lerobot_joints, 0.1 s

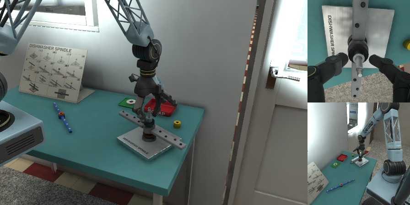R joints 46 30 25 121 -23 31 6, 567 -230 135, 4 -1 -100, 99 -17 4, 40, tips 0 -33 176, 30 121 160, 0 31 178, -30 125 157. Torso joints 520. Camera -197 -793 669, 73 52 -45, 58 -81 1
{"j1.pos": 45.9, "j2.pos": 29.8, "j3.pos": 25.3, "j4.pos": 121.1, "j5.pos": -23.1, "j6.pos": 31.3, "j7.pos": 5.6, "grip.pos": 27, "thumb_x.pos": 0.0, "thumb_y.pos": -32.9, "thumb_z.pos": 175.8, "index_x.pos": 30.3, "index_y.pos": 120.9, "index_z.pos": 160.4, "middle_x.pos": 0.0, "middle_y.pos": 30.8, "middle_z.pos": 178.3, "ring_x.pos": -30.3, "ring_y.pos": 125.1, "ring_z.pos": 156.5, "t1.pos": 520.2}

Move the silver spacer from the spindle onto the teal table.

{"j1.pos": 45.4, "j2.pos": 30.2, "j3.pos": 24.8, "j4.pos": 121.4, "j5.pos": -23.6, "j6.pos": 30.2, "j7.pos": 6.1, "grip.pos": 27, "thumb_x.pos": 0.0, "thumb_y.pos": -33.8, "thumb_z.pos": 175.7, "index_x.pos": 30.3, "index_y.pos": 124.8, "index_z.pos": 156.5, "middle_x.pos": 0.0, "middle_y.pos": 30.9, "middle_z.pos": 178.2, "ring_x.pos": -30.3, "ring_y.pos": 125.1, "ring_z.pos": 157.2, "t1.pos": 520.2}
